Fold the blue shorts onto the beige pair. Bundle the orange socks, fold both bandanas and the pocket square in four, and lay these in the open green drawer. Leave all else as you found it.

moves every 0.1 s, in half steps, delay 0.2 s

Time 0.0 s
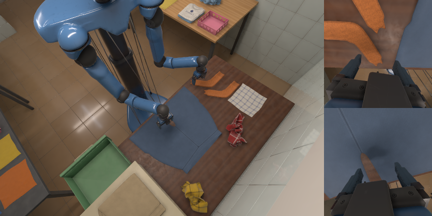C565 R482787350500600500419500441094e412742386 L549787440500600500419500441094e475746462

hold
R500496500 L500496500
R500484500e500484500 L500484500e500484500
R500468500e500468500 L500468500e500468500
R500456500e500458500 L500456500e500460500
R498448502e502458500 L498448500e502458500
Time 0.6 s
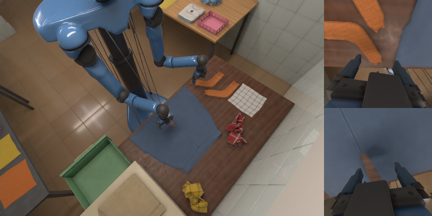C565 R482783350500600500419500441094e412739386 L549783440500600500419500441094e475743462

R500450500e502458500 L498450500e502458500
R500458500e500458500 L500458500e500460500
R500462500e500460500 L500462500e500460500
R500460500e500460500 L500460500e500460500
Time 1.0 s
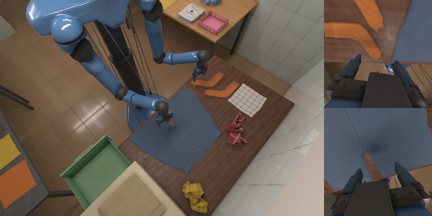C565 R482772350500600500419500441094e412729386 L549772440500600500419500441094e475734462

R500460500e500460500 L500462500e500460500
R500460500e500460500 L500460502e500460500
R500460500e500460500 L500458502e500460500
R500462500e500460500 L500462500e498460500
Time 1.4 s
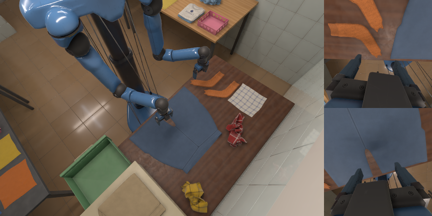C565 R482764350500600500419500441094e412721386 L549764440500600500419500441094e475725462

R500474500e498460502 L500474500e496460500
R500488500 Le496476500
L498498500
hold
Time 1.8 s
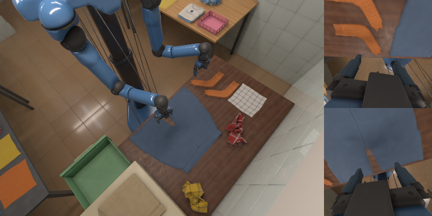C565 R482758350500600500419500441094e412713386 L549758440500600500419500441094e475717462

R500498500
hold
R498498500 L502496498
R487490491498502498500 L505490492498500498500
R475480480496502496500 L507484483496498496500
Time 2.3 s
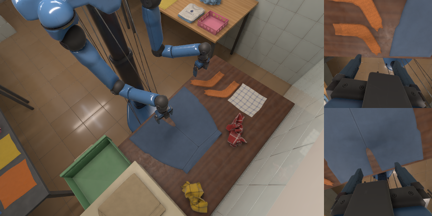C565 R482758350500600500419500441094e412713386 L549758440500600500419500441094e475717462

R457470465492504497500 L512474473494498494500
R445462454490506495500 L518464465491498493500
R440456448489506493500 L519460461489498493500
R438456448490504495500 L519462461489498493500
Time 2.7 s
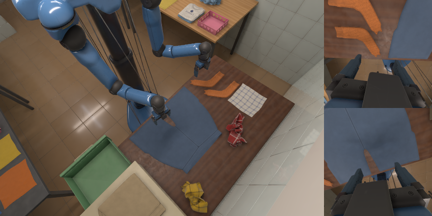C565 R475753344502600496418500443094e406715387 L552754436503600496420500440094e477717461

R440456448490506495500 L519462461489496493500
R440456448490506495500 L519460461489496493500
R440456450488506495500 L519462463491498493500
R440458450488506495500 L521462460491498491500
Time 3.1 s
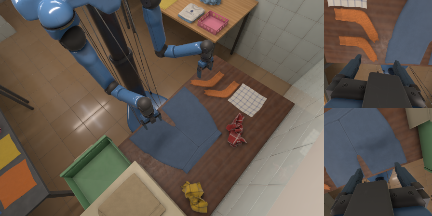C565 R462743333508599488415500447094e400716387 L556745427509599489421500438094e482717459

R440458448490506495500 L519462461489498491500
R438456448490506495500 L519460461489498493500
R438456448488506495500 L519460461489498493500
R440456450488506495500 L521462462489496493500
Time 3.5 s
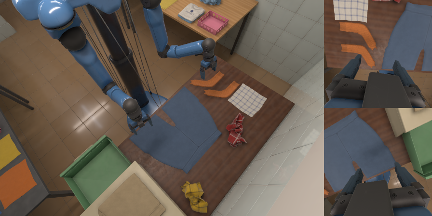C565 R448734322512597479413500450094e396716387 L560737418516597482422501437094e487716457

R440456450490506495500 L519462463489496493500
R442456450490506495500 L519462461489498493500
R453464457490504495500 L516468469491498493500
R466474470494502496500 L510476477494498494500
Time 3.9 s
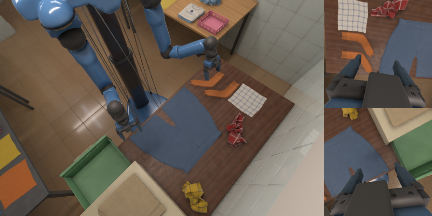C565 R435724311515594471411500454094e395716384 L565728410521594475424500435094e492715453

R479486483496502498500 L505486488
R494494494
hold
hold
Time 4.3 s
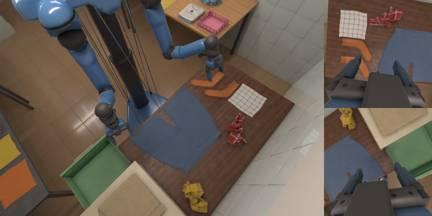C565 R428719305517593466410500456094e394716382 L567724405525593472425500434094e494715452

hold
hold
B500501499
B499505495
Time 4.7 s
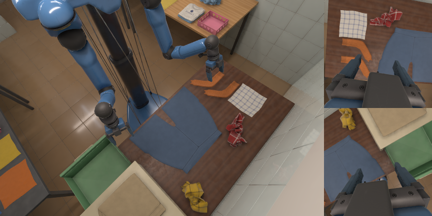C565 R429719305517593466410500456094e394716382 L567724405525593472425500434094e494715452

B497512489
B496519483
B495525477
B494531472
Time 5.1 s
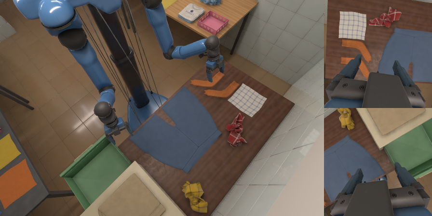C565 R427720308516593466409500459094e395716386 L568724404524593471423500437094e497715453

B493536467
B493540463
B492543459
R500500500 B492547456
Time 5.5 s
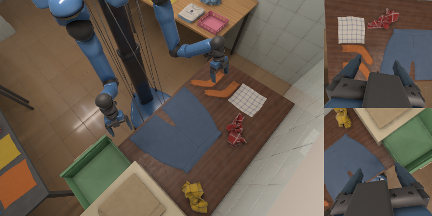C565 R424719319512593464405500468094e401716400 L574724401521593469417500444094e508715457

B492549454
B491551452
B491552451
B491552451
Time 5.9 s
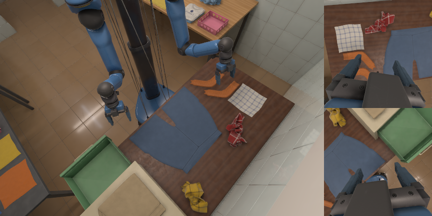C565 R422719335507593463402500481094e410716418 L582724395516593466410500457094e524715459

B491551453
B491549454
B492547456
B493543459
